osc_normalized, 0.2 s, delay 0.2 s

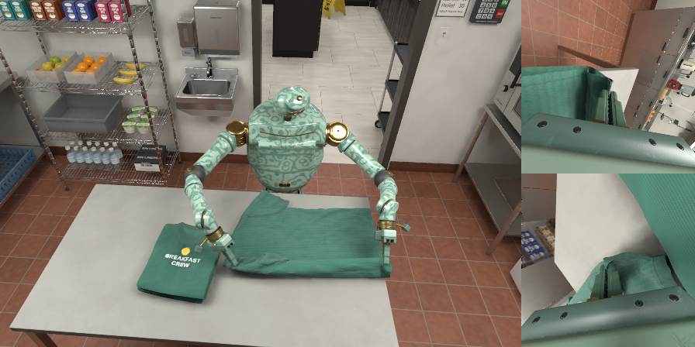R 720 -226 79, 40 51 -76, -46 -60 -65, 2. L 715 370 92, 74 -5 -67, 67 -6 74, 3. Base. Camera 1569 -105 1297, -75 -1 -66, -1 100 0

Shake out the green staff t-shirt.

[-0.008, -0.002, -0.049, -0.024, 0.015, 0.013, 1.00, -0.080, -0.003, -0.063, 0.007, 0.021, 0.010, 0.91, 0.000, 0.000, 0.000]
